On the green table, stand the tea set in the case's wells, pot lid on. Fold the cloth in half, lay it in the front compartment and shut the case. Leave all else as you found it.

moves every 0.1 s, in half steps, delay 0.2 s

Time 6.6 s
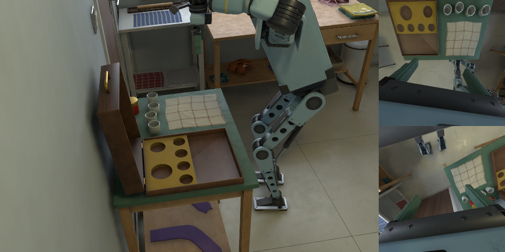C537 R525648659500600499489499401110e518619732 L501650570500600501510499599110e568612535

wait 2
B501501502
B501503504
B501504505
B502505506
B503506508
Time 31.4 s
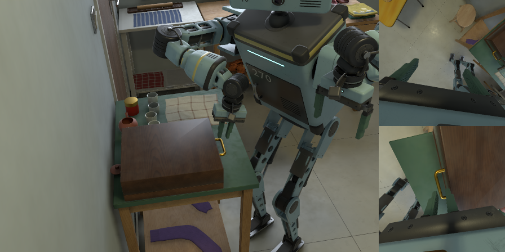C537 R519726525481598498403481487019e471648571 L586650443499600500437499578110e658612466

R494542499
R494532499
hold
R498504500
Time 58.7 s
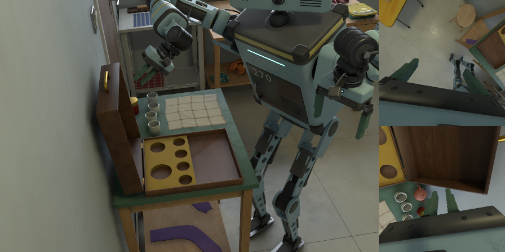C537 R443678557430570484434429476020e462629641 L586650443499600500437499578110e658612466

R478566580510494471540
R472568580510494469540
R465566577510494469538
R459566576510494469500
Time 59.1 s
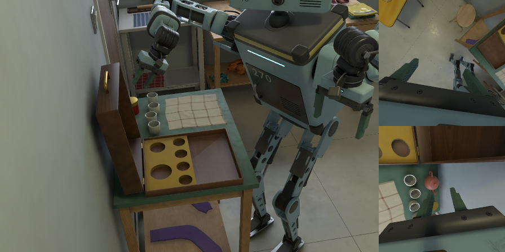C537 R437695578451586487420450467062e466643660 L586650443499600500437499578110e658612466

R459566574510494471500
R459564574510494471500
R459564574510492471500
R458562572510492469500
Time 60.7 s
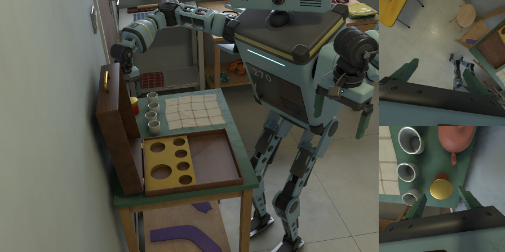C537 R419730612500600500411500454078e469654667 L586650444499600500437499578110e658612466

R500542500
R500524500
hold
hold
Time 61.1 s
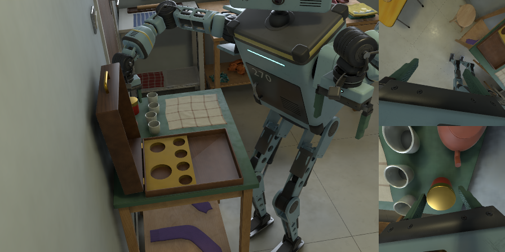C537 R420739612500600500411500454078e468656665 L586650444499600500437499578110e658612466

R500500500500500500476
hold
hold
hold
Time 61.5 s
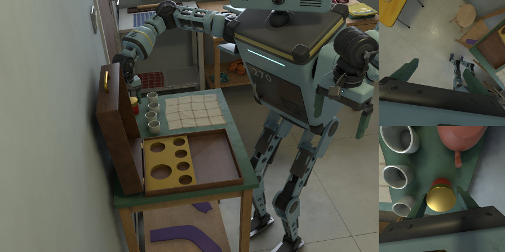C537 R420739612500600500411500454060e468656665 L586650443499600500437499578110e658612466

R500494500
R503472495
R508446488
R528438467
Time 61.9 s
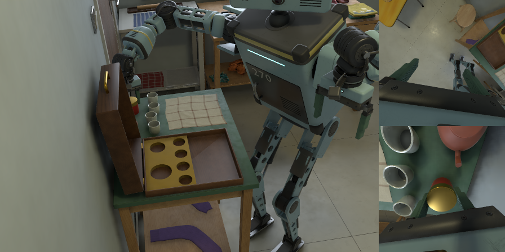C537 R420735611500600500411500454060e468656666 L586650444499600500437499578110e658612466

R548444445
R558462428
R563478421
R567490420e477482458
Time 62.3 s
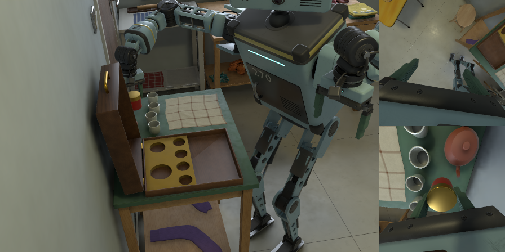C537 R430725598500600500411500454060e468653665 L586650444499600500437499578110e658612466

R565494421
R564496419
R562498417
R559502414500500500500
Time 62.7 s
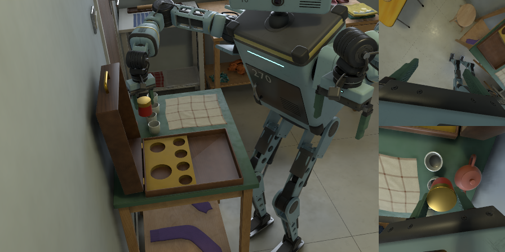C537 R444724580500600500411500454060e462650655 L586650444499600500437499578110e658612466

R555502411e476484417
R545500406e480484406
R532498403e485486403
R518502400
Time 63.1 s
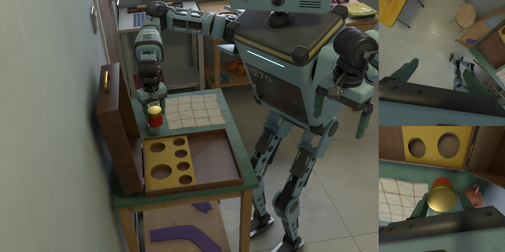C537 R454724563500600500411500454060e457647637 L586650443499600500437500578110e658612466

R502512403
R496524425
R496534454
R496526480
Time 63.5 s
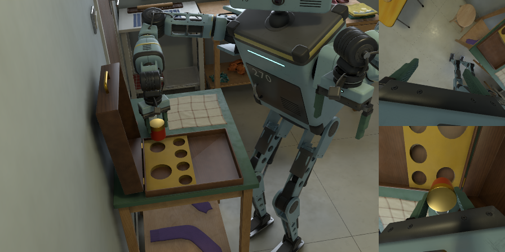C537 R455728542500600500411500454060e455648616 L586650443499600500437499578110e658612466

hold
hold
hold
R497516503
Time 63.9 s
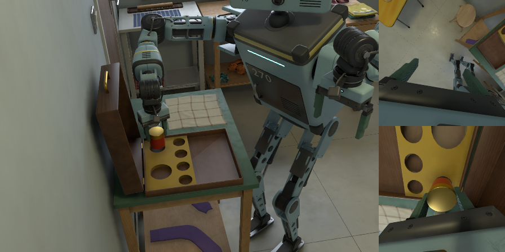C537 R455730540500600500411500454060e455650613 L586650444499600500437499578110e658612466

R495534503
R495540503
R498530500
R500516500
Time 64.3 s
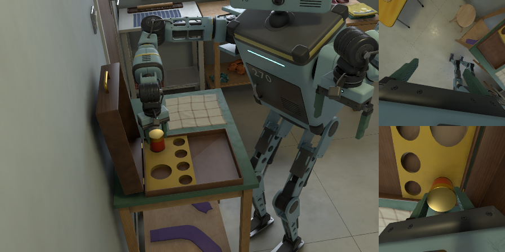C537 R454736541500600500411500454060e455653613 L586650443499600500437499578110e658612466

hold
hold
hold
R500502502500500500513
hold
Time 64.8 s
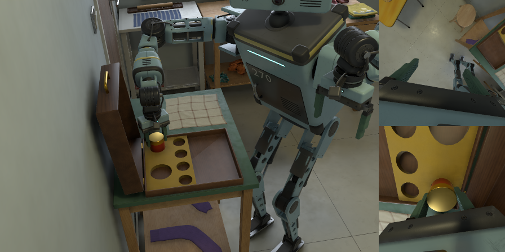C537 R454738541500600500411500454060e455654613 L586650443499600500437499578110e658612466

R500502500
hold
R500484500
R500458500e501472506
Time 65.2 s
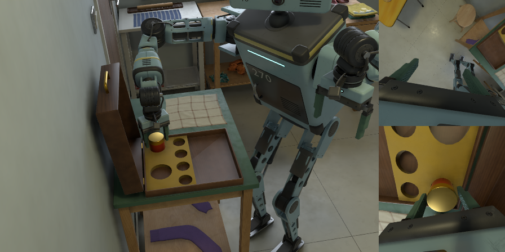C537 R454738541500600500411500454073e455654613 L586650443499600500437499578110e658612466

R502444518500496500500
R508450549500492500500
R508468578500488500500
R502486594500488500500
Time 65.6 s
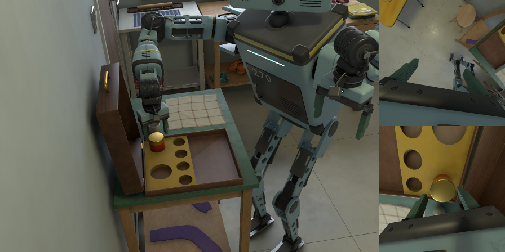C537 R455729546500600500413500451073e455648619 L586650443499600500437499578110e658612466

R486500595500488500493
R466506591502488500500
R463518573502488500500
R473534547500490498500e508510537
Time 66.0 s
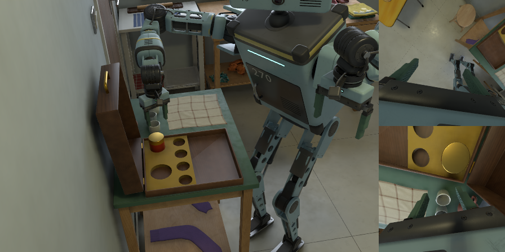C537 R451728568499600500418500442066e457649640 L586650444499600500437499578110e658612466

R485534524500494500500
hold
hold
R500500500
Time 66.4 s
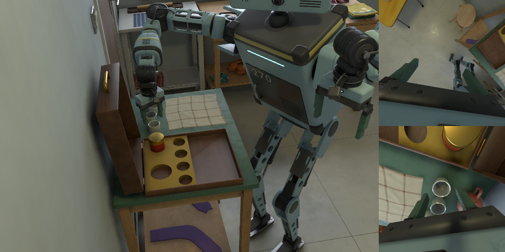C537 R448733573500600500421500439066e458651644 L586650443499600500437499578110e658612466

hold
R500514500
R502534498
R502546498
R502542498
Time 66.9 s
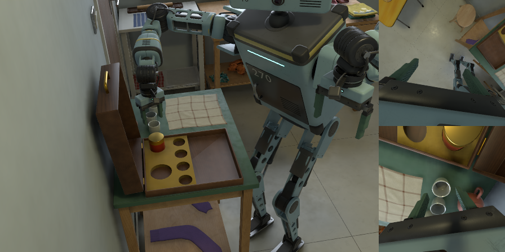C537 R448735573500600500420500439066e458652643 L586650444499600500437499578110e658612466

R500530500
hold
R500502500
hold
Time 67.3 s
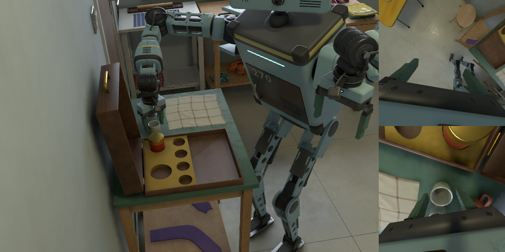C537 R448743572500600500421500439066e457655642 L586650443499600500437499578110e658612466

R500500500500500500477
hold
R500500500
hold
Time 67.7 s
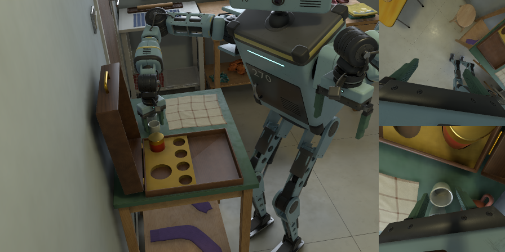C537 R448743572499600500421500439048e457655642 L586650443499600500437499578110e658612466

hold
hold
R503484497
R509456494
R528442480500502500500
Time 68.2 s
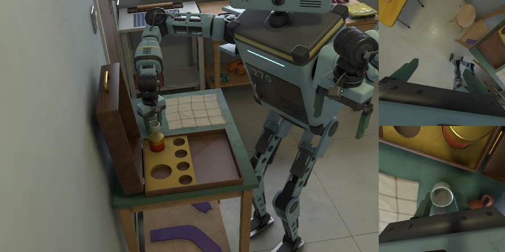C537 R449742572499600500421500439048e457655642 L586650443499600500437499578110e658612466

R559448459500506500500e495474468
R580466444502506500500e491474447
R587482438502506500500e490482433
R585494431500506500500e491490420
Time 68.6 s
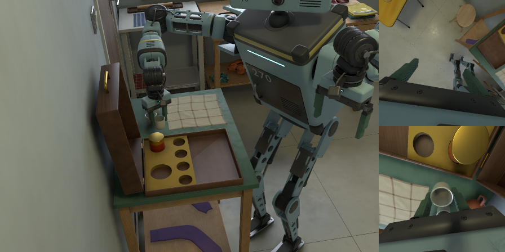C537 R460731564499600500419500442048e457649636 L586650444499600500437499578110e658612466

R580500426500506498500e495494409
R569500414500504498500
R556502406500504500500
R542498399498506500500
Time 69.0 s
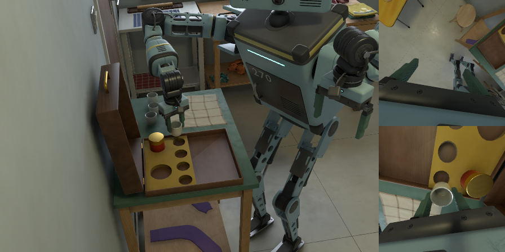C537 R478730545500600501416500445048e455648616 L586650444499600500437500578110e658612466

R528500394498506500500
R515500390500506500500e529508398
R505500389500506500500e535508405
R499500388498506500500
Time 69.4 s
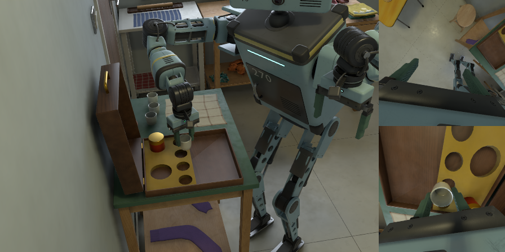C537 R483730521500600501414501450048e460650593 L586650444499600500437500578110e658612466

R497504388498506500500
R497510400498506500500
R497516421
R497514447
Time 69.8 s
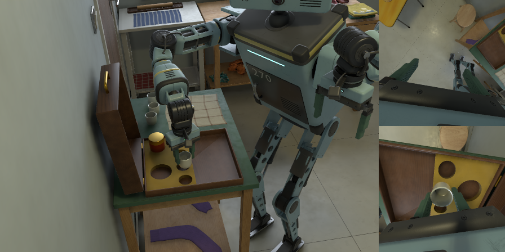C537 R483731501501600501412501453048e469655574 L586650443499600500437500578110e658612466

R495508478
hold
hold
hold
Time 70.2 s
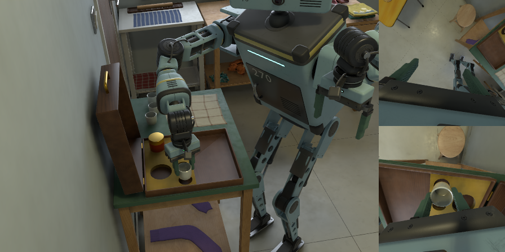C537 R482733494500600500411500454048e473658568 L586650444499600500437499578110e658612466

R500518500
R500536500
R502542502
R500532500
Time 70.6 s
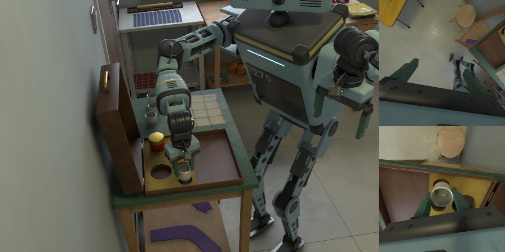C537 R482738494500600500411500453048e473660568 L586650443499600500437499578110e658612466

R500518500
hold
hold
hold
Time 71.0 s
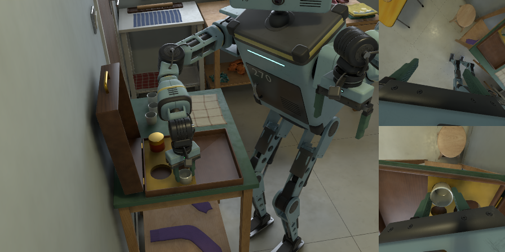C537 R482741494500600500411500454048e474662567 L586650444499600500437499578110e658612466

R500500500
hold
hold
hold
R500500500500500500513
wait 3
